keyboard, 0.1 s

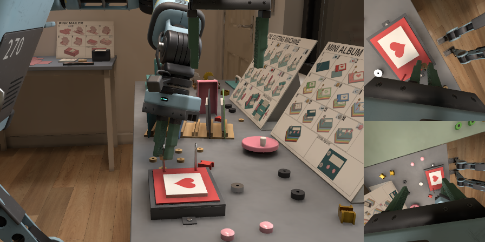R 68 72 589, 0 100 0, -100 0 -8, 87. L -37 277 742, -16 96 -21, -79 0 62, 17. Base. Camera 348, 0 27 96, 100 0 0

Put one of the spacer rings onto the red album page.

L> d1 f8 x17
